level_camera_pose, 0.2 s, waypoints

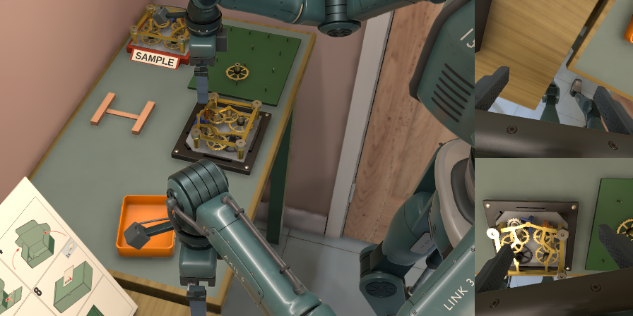R -53 824 984, 0 100 0, 4 0 100, 110. L -40 803 498, 0 100 0, 4 0 100, 110. Base. Camera 940, 1 73 68, 100 -1 0
R487706496500600500504500600110 L490701374500600500504500600110 B500500500

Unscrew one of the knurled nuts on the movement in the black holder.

L490701375500600500504500600110 B566528505
